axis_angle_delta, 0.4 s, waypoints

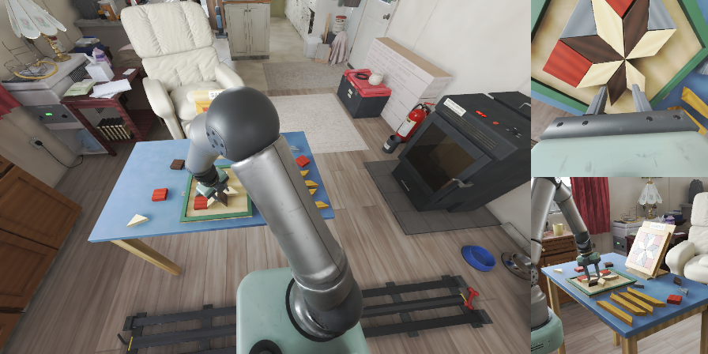R 444 280 50, 14 -13 -98, 69 -70 19, 45. Base. Camera 7 142 689, 62 -6 -78, -10 -99 0

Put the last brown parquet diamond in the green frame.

position: 11.7 -8.5 2.6; rotation: 0.92 0.18 -0.35 5.0; gripper: 5.4
base: 0.0 0.0 0.0
